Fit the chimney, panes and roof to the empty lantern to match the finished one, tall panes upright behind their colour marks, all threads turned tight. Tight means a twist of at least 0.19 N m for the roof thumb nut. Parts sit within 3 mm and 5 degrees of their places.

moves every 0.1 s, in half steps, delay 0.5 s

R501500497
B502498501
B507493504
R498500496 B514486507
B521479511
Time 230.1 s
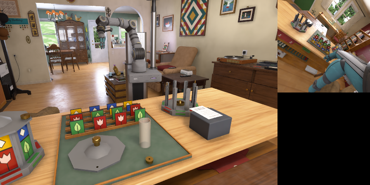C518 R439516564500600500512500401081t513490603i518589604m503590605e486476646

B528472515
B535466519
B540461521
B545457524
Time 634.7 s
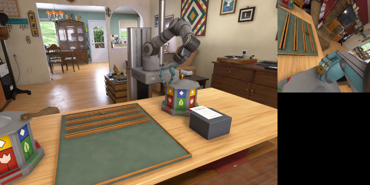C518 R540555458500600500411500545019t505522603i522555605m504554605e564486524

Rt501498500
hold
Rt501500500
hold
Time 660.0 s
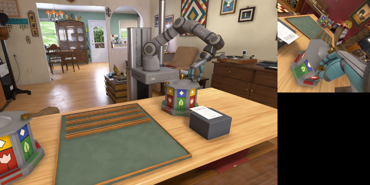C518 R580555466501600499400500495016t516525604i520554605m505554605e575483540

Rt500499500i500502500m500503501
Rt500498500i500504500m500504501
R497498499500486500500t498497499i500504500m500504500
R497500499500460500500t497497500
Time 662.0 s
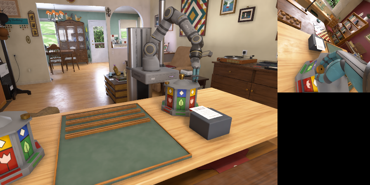C518 R580555466500600501473501404031t513518605i520561605m505560605e560466551

R499496498497434499500
R498496496497436499500
R500496496500436500500e424510458
R501496497500424500500
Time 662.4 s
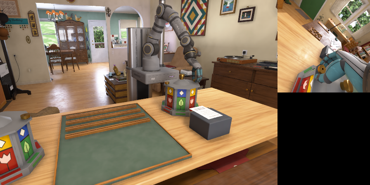C518 R581556467500600501523501403031t513518605i520561605m505560605e547461547

R504496498501398497500e415534436
R502494499501372497500
R501492497500354496500
R499494498500344496500
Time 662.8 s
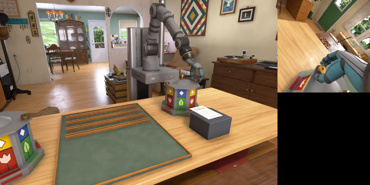C518 R580556467499600501555501416031t513518605i520561605m505560605e535460541

R497498499500342496500
R495500498499342498500
R496502500500342500500
R496502500500352500500i500496500m500497500
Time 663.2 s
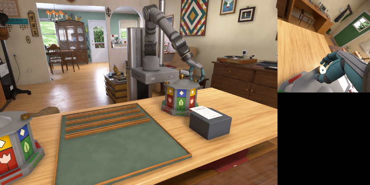C518 R581556467498600502589502455031t513518605i520561605m505560605e524464532

R496504500501372502500i500490500m500491500
R496502502501404502500t500504500i500499500m501500500
R496502502501440502500t500511498i499498499m500498499
Rt500504500i500496500m500497500
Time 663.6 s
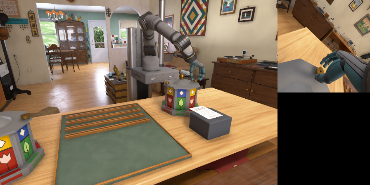C518 R581555467500600500593500536031t513517605i520561605m505560605e518477517

Rt499499500i500496500m500496501
Ri500496500m500497501
Rt500502500i500499500m500501500
Rt500510498i500497499m500498498
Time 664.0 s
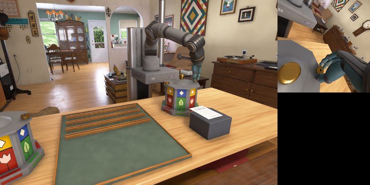C518 R581555466500600500552500585025t513519605i520556605m505556605e527491507

Rt501516496i499495498m500495497
Rt501519495i499493498m500493498
R501498502500510500500m500495498
R503498501500530500500
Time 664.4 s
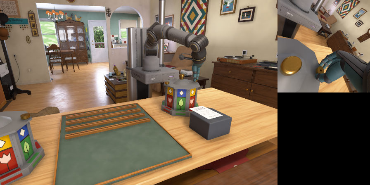C518 R581555467500600500545500590022t513518605i520552605m505553605e530493506

R502498499500560500500m500495498
R502498499500596500500
R502498499500626500500
R501498497500646500500
R501500497500654500500
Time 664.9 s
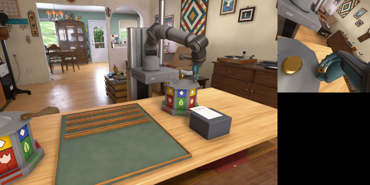C518 R580555466500600500545500589017t514521604i520551605m505552604e529493506

R501500497500656500500
R498500496499658498500
R499502498498658501500
R496502497498648501500
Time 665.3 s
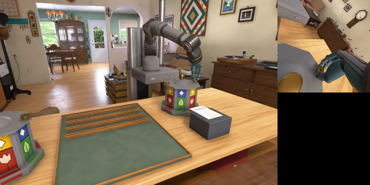C518 R581555466499600500577501564017t513521604i520550605m506552604e522486510

R496500497497622499500
R496498497497594499500t505515496m499493498
R496500497497576499500
R497500499499566498500e573488546
